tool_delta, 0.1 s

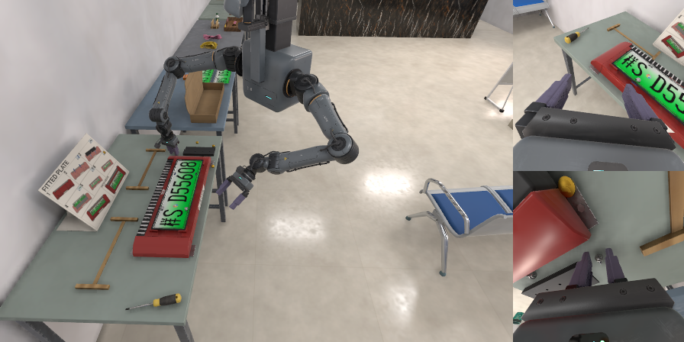R -493 1077 1413, 7 98 16, -93 0 37, 27. L -122 904 859, -67 53 -52, -62 -1 79, 94. Base. Camera 1100, 1 66 76, 100 -1 0

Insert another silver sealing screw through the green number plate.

R501500509499501501500 L500500500 B500500500
